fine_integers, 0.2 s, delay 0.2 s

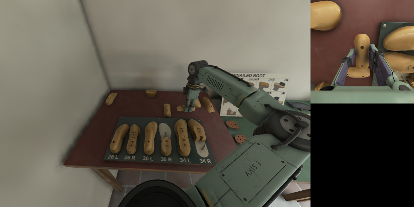R 736 -180 905, 0 0 -100, -100 -1 0, 37. Base. Camera 241 3 1352, 76 3 -65, 4 -100 0
73589,-17973,90469,22312,-22106,75,3716,0,0,0

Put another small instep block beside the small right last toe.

67606,-10018,93395,17266,-26234,-34,4,-9,-6,1
